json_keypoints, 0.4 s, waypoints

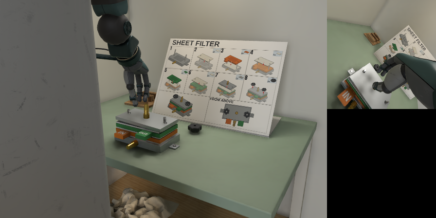R 274 -466 123, -3 -4 -100, 45 -89 2, 28, tips 15 25 124, 24 68 126, 6 68 125. Base. Camera -379 14 361, 71 -63 -32, -67 -75 -2
{"arm": {"points": [278.2, -461.6, 243.1, 263.2, -444.2, 122.9, 285.0, -487.5, 123.7], "thumb": [15.1, 24.7, 124.2], "index": [24.0, 68.0, 125.6], "middle": [6.4, 68.4, 124.9]}, "base": [0.0, 0.0, 0.000]}

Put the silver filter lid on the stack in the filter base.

{"arm": {"points": [289.4, -463.0, 202.7, 279.3, -440.7, 82.8, 299.6, -484.7, 82.7], "thumb": [14.6, 25.3, 124.0], "index": [24.0, 67.9, 125.7], "middle": [6.4, 68.5, 124.9]}, "base": [0.0, 0.0, -0.001]}
